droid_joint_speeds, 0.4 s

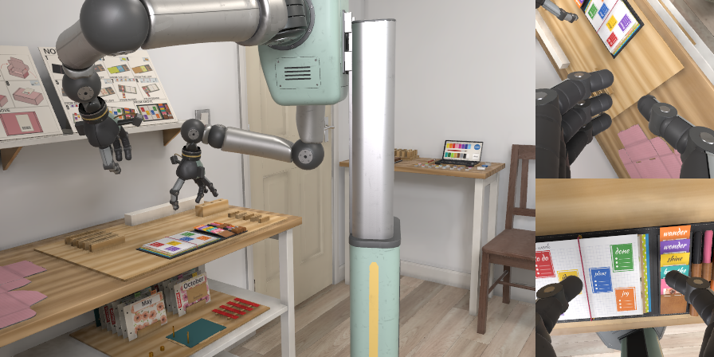R joints -2 4 -1 109 -22 -97 139, 481 -242 928, 18 -11 -98, -44 -90 2, 75, tips 0 -48 145, 23 101 131, 0 44 145, -23 102 129. L joints 78 63 -86 114 -54 13 67, 490 154 1120, 7 -61 -79, -23 76 -60, 22, tips 0 21 145, 23 -19 146, 0 -19 146, -23 -19 147. Torso joints 915. Base. Camera -152 1266 1300, 23 -95 -19, -97 -23 -3

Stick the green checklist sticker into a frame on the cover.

[-0.01, -0.02, 0.00, 0.13, 0.02, -0.04, -0.01, 0.37, 0.000, 0.000, 0.000, 0.000, 0.000, 0.000, 0.000, 0.000, 0.000, 0.000, 0.000, 0.000, 0.00, 0.00, 0.00, 0.00, 0.00, 0.00, 0.00, 0.82, 0.000, 0.000, 0.000, 0.000, 0.000, 0.000, 0.000, 0.000, 0.000, 0.000, 0.000, 0.000, 0.000, 0.000, 0.000, 0.000]
